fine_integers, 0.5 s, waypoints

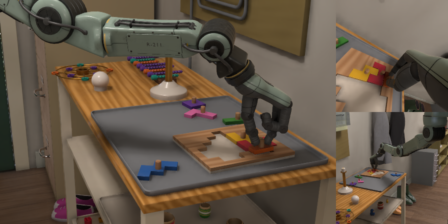R 668 -556 51, 0 0 -100, 91 -41 0, 2, tips 19 40 149, 21 69 150, 8 53 86, -13 48 77. Camera -84 -1263 478, 54 77 -34, 82 -57 1
66779,-55622,5102,-26419,-16992,-23,161,1914,4025,14856,2148,6919,15027,827,5275,8631,-1346,4838,7674

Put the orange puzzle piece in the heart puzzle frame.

66809,-55645,4297,-26430,-17002,-20,16,1933,4236,14804,2138,6608,14917,824,5270,8615,-1348,4839,7664
